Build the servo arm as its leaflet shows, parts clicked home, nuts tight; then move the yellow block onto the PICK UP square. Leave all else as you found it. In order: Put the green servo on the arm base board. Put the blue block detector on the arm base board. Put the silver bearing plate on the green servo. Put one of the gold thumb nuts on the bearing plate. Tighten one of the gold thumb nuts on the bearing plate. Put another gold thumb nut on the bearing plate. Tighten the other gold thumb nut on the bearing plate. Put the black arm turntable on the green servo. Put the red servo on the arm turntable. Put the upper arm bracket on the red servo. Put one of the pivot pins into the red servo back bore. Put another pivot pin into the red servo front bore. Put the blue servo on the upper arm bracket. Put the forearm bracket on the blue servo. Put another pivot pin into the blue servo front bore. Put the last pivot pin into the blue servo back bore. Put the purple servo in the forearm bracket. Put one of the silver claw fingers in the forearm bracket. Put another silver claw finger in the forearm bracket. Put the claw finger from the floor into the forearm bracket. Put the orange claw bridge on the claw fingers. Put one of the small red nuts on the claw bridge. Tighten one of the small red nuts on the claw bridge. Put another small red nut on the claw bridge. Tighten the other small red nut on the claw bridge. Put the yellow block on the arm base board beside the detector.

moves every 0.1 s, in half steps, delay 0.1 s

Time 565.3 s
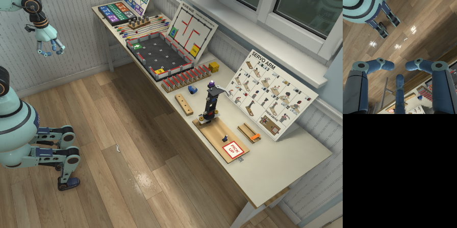C549 R358663498500600505571496570027t500478633i519511632m481511633e279587459

R500540500e502538501
R502550501e504542501
R502550501e504544501
R500542500e500544500
R500538500e500544500
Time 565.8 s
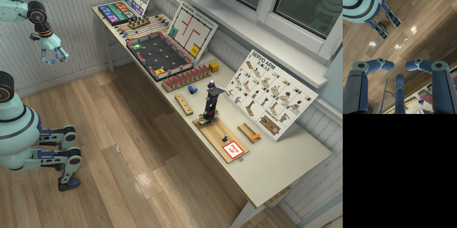C549 R358674498500600505571497570027t500478633i519511632m481511633e280597459

R500538500e500546500
R500540500e500546500
R500540500e500546500
R500536500e500546500
R500536500e498546501
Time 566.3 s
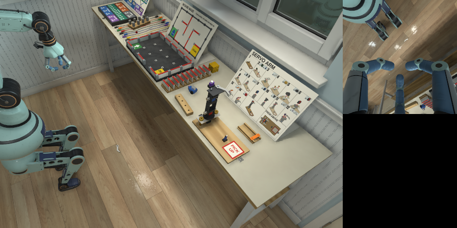C549 R358686498500600505571496570027t500478633i519511632m481511633e280609459

R498536499e498544499
R498532499e498542499
R498520499e498530499
hold
hold
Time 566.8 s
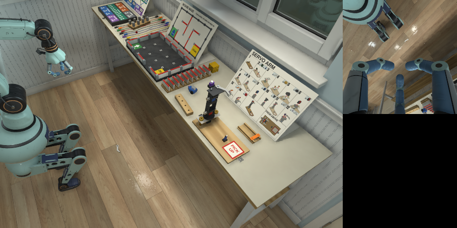C549 R358694498500600505571496570027t500478633i519511632m481511633e279620459

hold
hold
hold
B506503500
B519510500
B533518500
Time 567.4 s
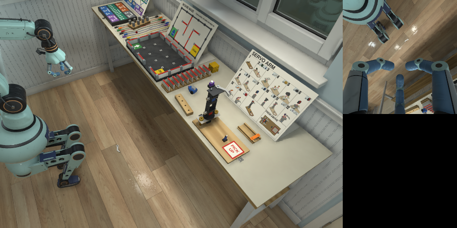C549 R358693498500600505571496570027t500478633i519511632m481511633e279620459

B542523500
B544524501
B540521501
B530516500
B515508500
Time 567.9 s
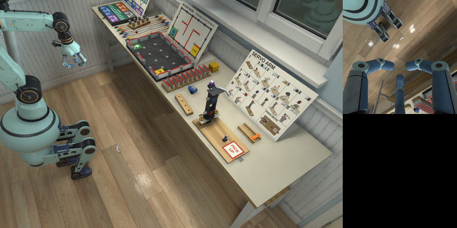C549 R373694517500600505571497570027t500478633i519511632m481511633e293620478

hold
hold
hold
hold
hold
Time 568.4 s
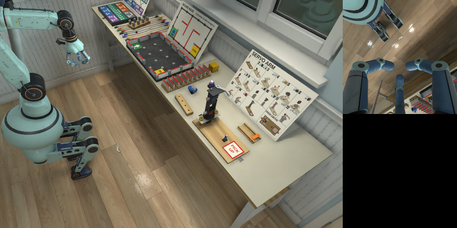C549 R375694520500600505571497570027t500478633i519511632m481511633e296620482

R516520506498508501500t500498500i502501500m498501500
R535542513499516502500
R553562521497522505500
R565576524495528503500
R572586528495532503500
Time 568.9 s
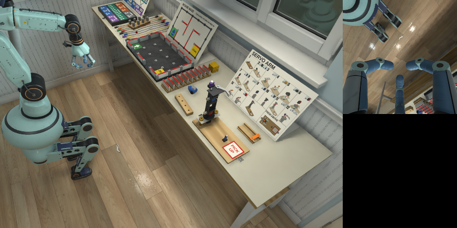C549 R382702523498600503578499563031t500477633i520511632m480512633e305619486

R572590530497532503500
R567592527496532501500
R563596525494532502500
R556602522494530502500
R546608519496528501500
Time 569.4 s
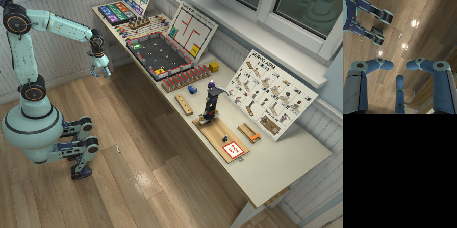C549 R398724530495600499592505539031t500476633i521512632m480512633e335621499

R537610515496528501500
R530614511496526501500
R521618507498524501500
R512618505498522499500
R504618501498520499500
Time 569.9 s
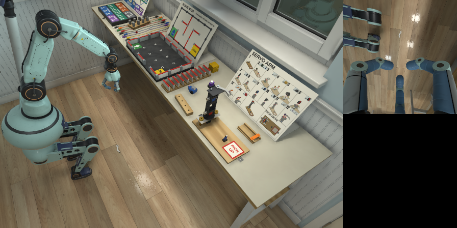C549 R409754534491600496599509514031t500476633i521512632m480512633e359633510

R500618500498520501500
R498618501498520501500
R498616501496518501500
R500618500496518501500
R499618498498520501500
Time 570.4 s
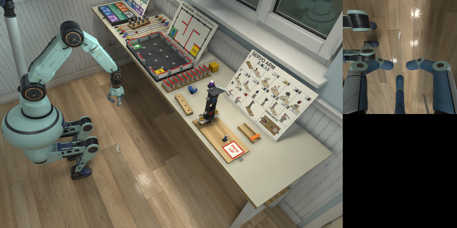C549 R409787534489599495599511495031t500476633i521512632m480512633e379651519

R499616498498520499500
R498616499496518499500
R498616501496518501500
R498616501498518501500
R498618499498518499500
